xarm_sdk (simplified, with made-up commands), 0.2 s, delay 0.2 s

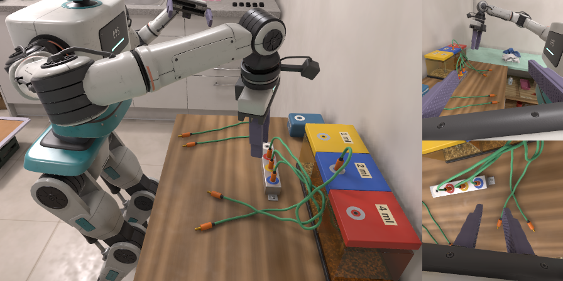R 541 -285 193, 9 18 -98, -28 -94 -20, 36. L 312 279 306, 19 -98 -7, -95 -20 24, 128. Base. Camera 482 -857 603, -7 81 -58, 100 9 1
right.set_servo_cartesian([540.5, -285.4, 193.4, -168.7, -2.1, -17.1])
right.set_gripper_position(242)
left.set_servo_cartesian([312.3, 279.3, 306.1, 106.1, -75.3, -4.5])
left.set_gripper_position(850)
base.move(0.0, 0.0, 0.0)

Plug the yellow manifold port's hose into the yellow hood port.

right.set_servo_cartesian([500.7, -279.2, 147.7, -174.4, 23.6, -22.9])
left.set_servo_cartesian([312.4, 279.3, 306.0, 106.0, -75.3, -4.5])
base.move(0.1, 0.1, 0.0)
